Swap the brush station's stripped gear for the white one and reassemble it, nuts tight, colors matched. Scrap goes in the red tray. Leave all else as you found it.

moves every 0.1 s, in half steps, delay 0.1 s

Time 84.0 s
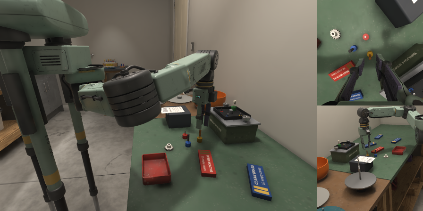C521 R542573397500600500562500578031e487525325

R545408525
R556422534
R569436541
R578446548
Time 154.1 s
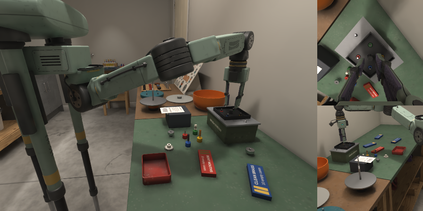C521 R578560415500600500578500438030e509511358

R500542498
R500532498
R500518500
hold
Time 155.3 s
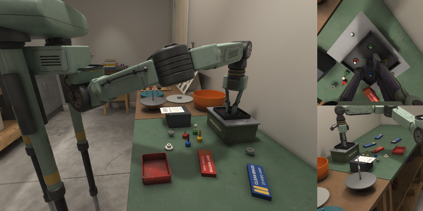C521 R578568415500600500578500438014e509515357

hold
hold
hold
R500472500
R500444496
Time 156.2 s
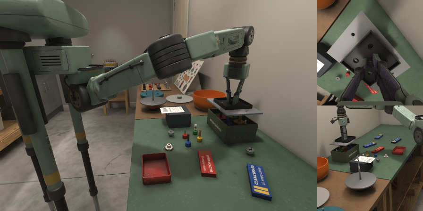C521 R576556412500600500578500438014e506508356

R431496407
R429500407
R427500407
R430500409
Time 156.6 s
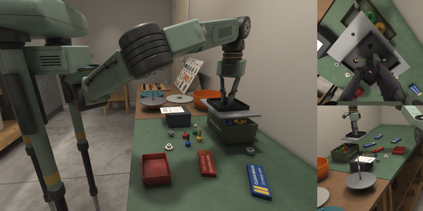C521 R563551395501600500578499438014e491505338

R430502409
R428506407
R430512409
R432520411
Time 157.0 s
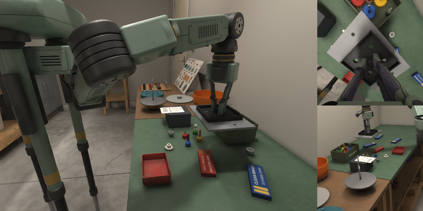C521 R547551374501600500578499438014e473506323

R432526411
R430528411
R430528411
R432526411
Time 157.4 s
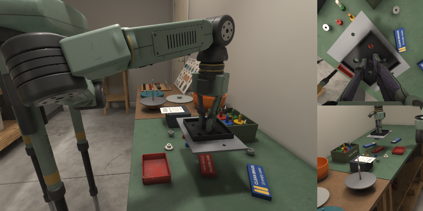C521 R532557355500600500578500438014e453512313

R434526413
R432528411
R430528411
R432526413
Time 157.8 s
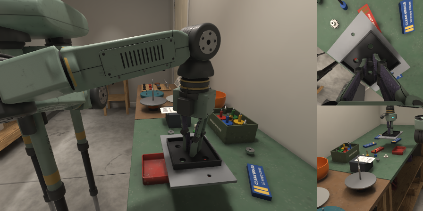C521 R518563335500600500578500438014e433519308

R432526411e411504510
R434530415e415490517
R446550431e435512511
R460574450e454536503
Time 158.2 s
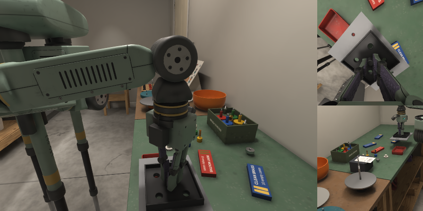C521 R503569317500600500578500438014e414522309

R479584472
R493574491
R500554500
R502532502500500500516
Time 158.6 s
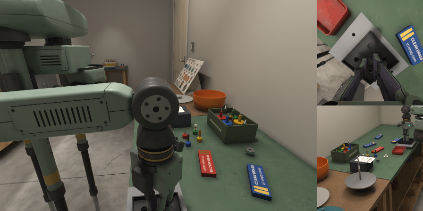C521 R498584310500600500578500438014e408530309

R502514502
hold
hold
R498498500
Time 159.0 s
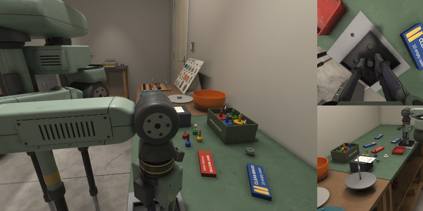C521 R498590310500600500578500438028e408532309

hold
hold
hold
R500476500
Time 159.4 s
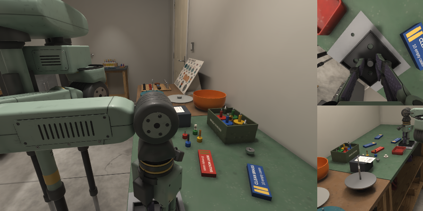C521 R498590310500600500578500438030e408532309

R504450504
R519434522
R535432544500500500503
R549448565500500500503
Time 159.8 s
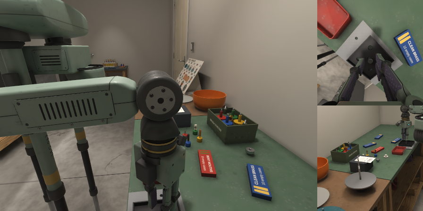C521 R499581311500600500578500438030e410527309

R561468578
R565480583
R565482583
R565480583
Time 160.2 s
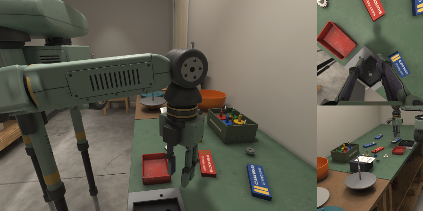C521 R511573327500600500578500438033e424521308

R563480584
R565480583
R563482582
R563482584
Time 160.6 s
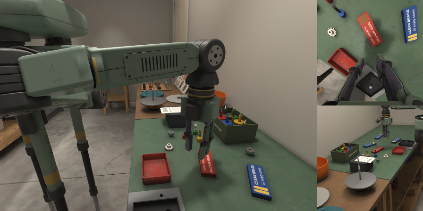C521 R527568347500600500578500438033e443515310

R566480585
R563480582
R565480583
R565480583
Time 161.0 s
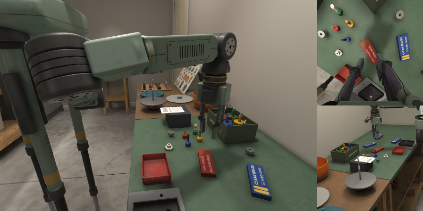C521 R539564363499600500578500438033e462511316

R563482584e591512544
R563486584e590520547
R566490585e587510557
R565494583
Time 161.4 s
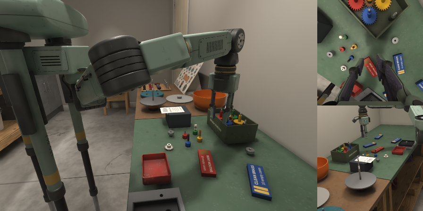C521 R553560381499600500578501438033e482511327

R565498583
R565500583
R565500583
R561502578
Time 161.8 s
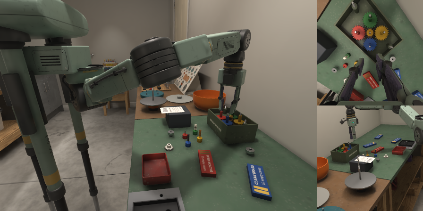C521 R568560402499600500578501438033e498511342

R554506569
R537516546
R518524520
R506520503
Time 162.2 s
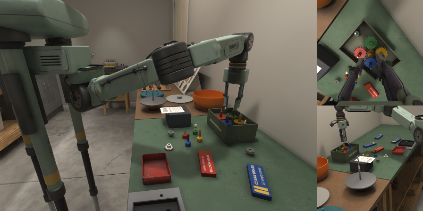C521 R577561414499600500578501438033e509513357

R502510500
R500504498
hold
hold
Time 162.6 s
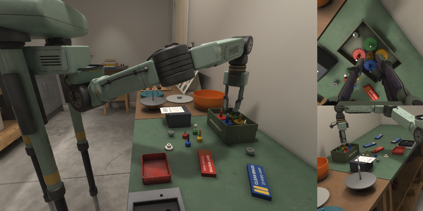C521 R578564415500600500578500438033e509514357

hold
R500518500
R500538500
R500544500
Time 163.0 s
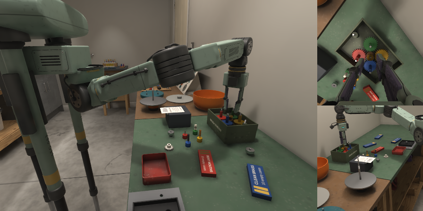C521 R578565415500600500578500438033e509515357

R500534500
R500520500
hold
hold
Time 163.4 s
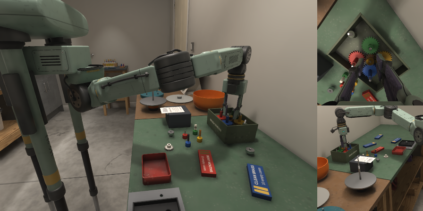C521 R578573415500600500578500438033e510518356

R500500500500500500467
hold
hold
hold
hold
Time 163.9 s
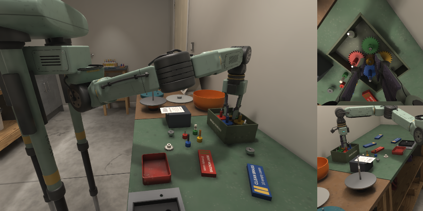C521 R578573415500600500578500438021e510518356

hold
hold
hold
hold
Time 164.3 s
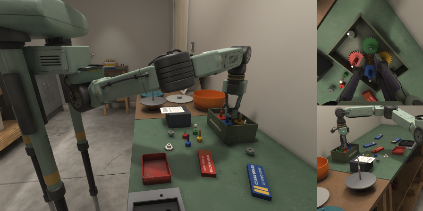C521 R578573415500600500578500438019e510518356

hold
R500472500
R498444498
R495418487
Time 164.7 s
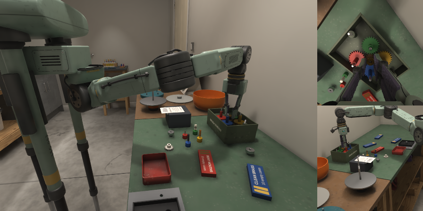C521 R578571415500600500578500438019e510517356

R491410469
R479436436
R470474407
R464494391
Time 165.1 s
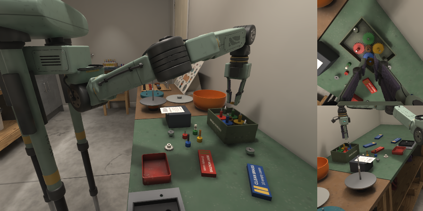C521 R576555408500600500578500438019e505510353

R464502391
R464518395
R469538405
R478568428
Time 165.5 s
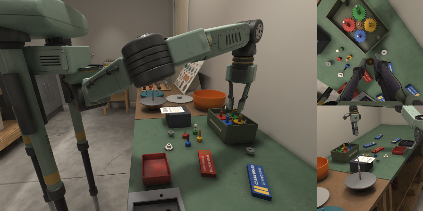C521 R568555385501600500578500438019e493510337

R485594451
R491610473
R496610486
R497596494
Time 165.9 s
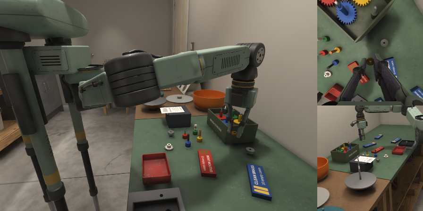C521 R565574373500600500578500438019e487519327

R498578498
R500556500
R500534500500500500513
R500516500
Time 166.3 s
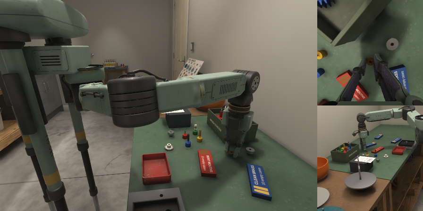C521 R564591372500600500578500438019e488527325

R500504500
hold
hold
hold
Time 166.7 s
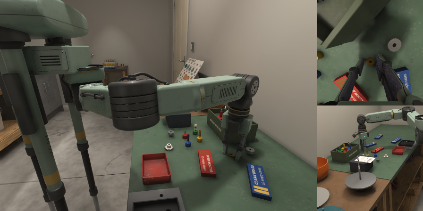C521 R564593373500600500578500438032e488528325

R500478500
R500454500
R500426502
R503408506500500500496
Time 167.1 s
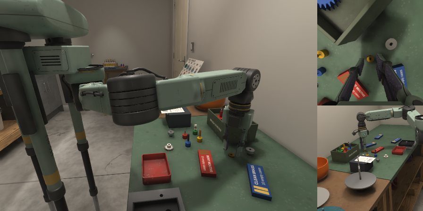C521 R564586373500600500578500438032e487526325

R506400515
R509406527
R515420549
R524442568
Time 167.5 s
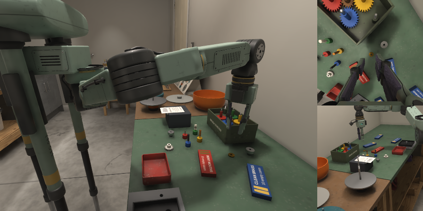C521 R566566377500600500578500438028e488516329

R529468585
R531488595
R531498597
R533500595
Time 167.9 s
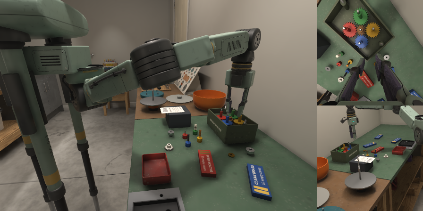C521 R572560395499600500578500438028e498512341

R530502589
R525506578
R515516549
R508524521
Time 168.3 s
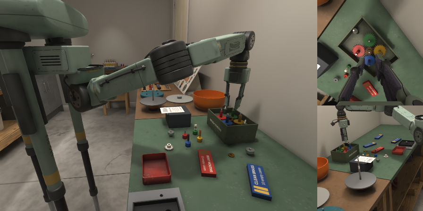C521 R577560413499600500578500438028e508513356

R503520506
R500510502
hold
hold
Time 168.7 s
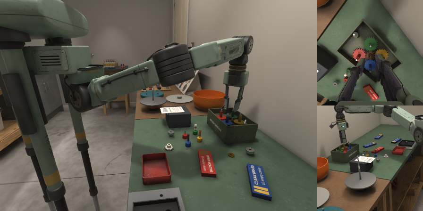C521 R578564415500600500578500438028e509514357

hold
R500514500
R500530500
R500542500
R500544500
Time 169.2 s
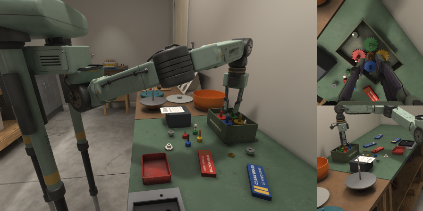C521 R578567415500600500578500438028e510516357

R500536500
R500526498
R500514500
hold
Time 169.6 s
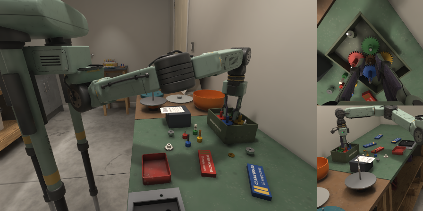C521 R578575415500600500578500438028e510519355

hold
R498500500500500500472
hold
hold
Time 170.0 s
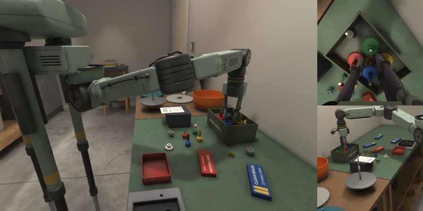C521 R578575415500600500578500438027e510519355

hold
hold
hold
hold
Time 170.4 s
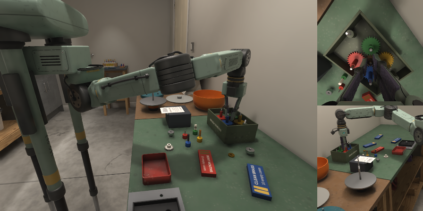C521 R578575415500600500578500438014e510519355

hold
hold
hold
R500476500
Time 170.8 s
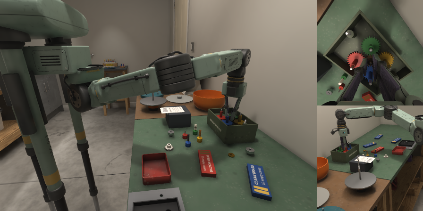C521 R578575415500600500578500438013e510519355

R500448500
R500418500
R496404496
R472414481500500500500
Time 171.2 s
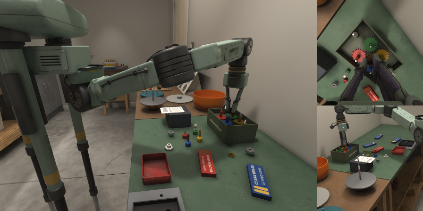C521 R578563415500600500578500438013e509515357

R447436459
R428468446
R417490439
R413504437
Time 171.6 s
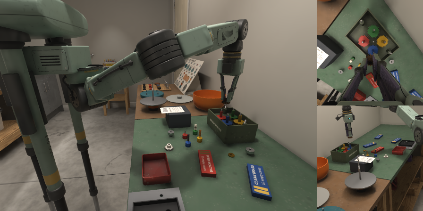C521 R568551408501600500578499438013e501507349

R413506437
R412508435
R412510435
R411514437
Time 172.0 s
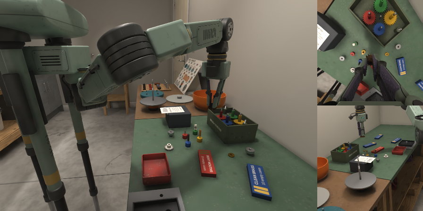C521 R547552392501600500579499438013e485506332

R411516437
R410518435
R412518435
R413516437
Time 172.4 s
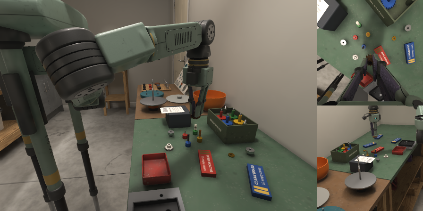C521 R529555379501600500578499438013e466509319

R413516439
R413516437
R412518435
R413520437e374512492
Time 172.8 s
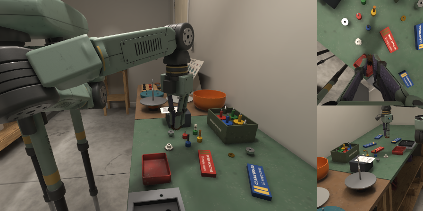C521 R510558365501600500578499438013e444515310

R417528441e375510502
R439550456e409530500
R465572474
R485568488
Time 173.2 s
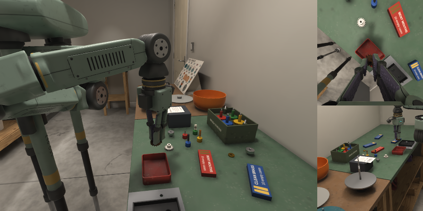C521 R496567354500600500578500438013e421521309

R496544498
R498522500
R500510500
hold
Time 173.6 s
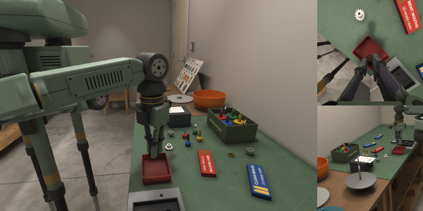C521 R494575353500600500578500438013e418526308

hold
hold
R504518502
R506538501
R506552501
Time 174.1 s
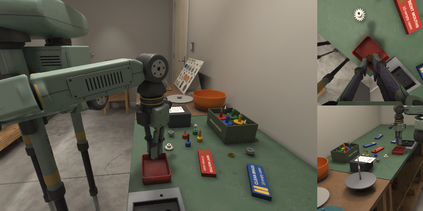C521 R495577354500600500578500438013e418527308

R502554500
R500544500
R500528500500500500513
R500514500
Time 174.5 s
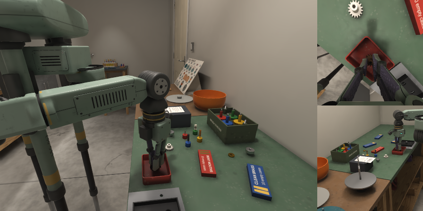C521 R495588354500600500579500438013e419532307

hold
hold
hold
hold
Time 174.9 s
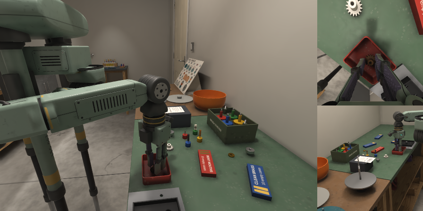C521 R495589354500600500579500438026e419533307

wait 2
R500474500
R503448506
R513438531
R525444560
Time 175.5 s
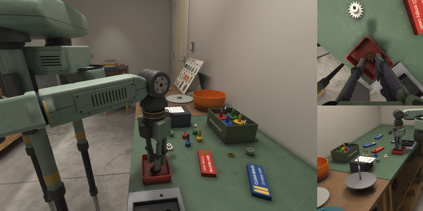C521 R496584354500600500579500438026e419530307

R535466583500500500500
R541488596
R541500596
R538502588
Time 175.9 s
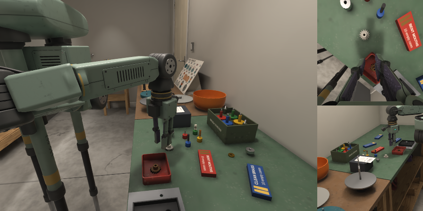C521 R502576370500600500578500438026e437521308

R525514560
R511524529
R505520510
hold
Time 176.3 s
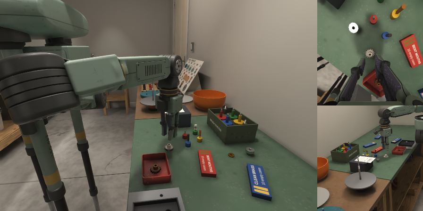C521 R508579383500600499578500438026e454517311

R500502500
hold
R500502500
hold
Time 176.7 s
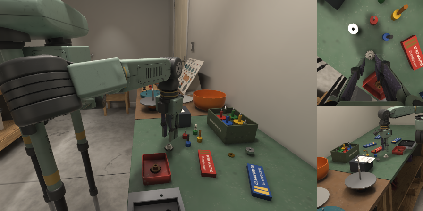C521 R508580384500600500578500438026e454518311

hold
hold
R500522502
R500544502
R500550502
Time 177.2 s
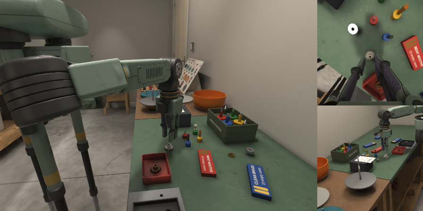C521 R508580384500600500578500438026e454519311

R500538502
R500522502
R500508500
hold
